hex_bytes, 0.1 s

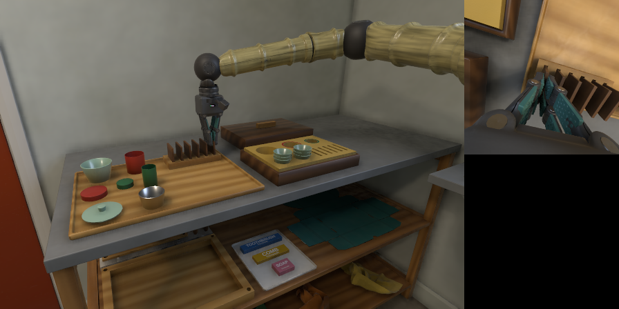R -76 277 877, 0 100 0, -89 0 -45, 5. Camera 349, 0 36 93, 100 1 0

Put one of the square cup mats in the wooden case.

800801791800800800FFF
